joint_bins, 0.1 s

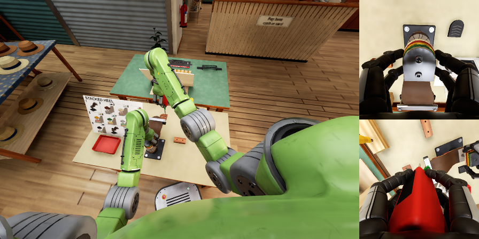R joints -15 16 76 21 118 151 0, 572 -62 331, 0 0 -100, -69 72 0, 20, tips 20 -18 146, 18 18 145, -18 17 145, -18 -18 145. L joints -20 -23 61 74 122 146 26, 425 75 174, 0 0 -100, 43 90 0, 51, tips 19 33 146, 18 -33 146, -18 -34 146, -18 34 146. Torso joints 825. Base. Camera 102 -20 859, 52 -16 -84, -28 -96 0

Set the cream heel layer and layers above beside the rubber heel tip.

128 128 128 128 128 128 128 10 128 128 128 128 128 128 128 128 128 128 128 128 128 127 130 127 126 130 126 73 128 128 128 128 128 128 128 128 128 128 128 128 128 128 128 128
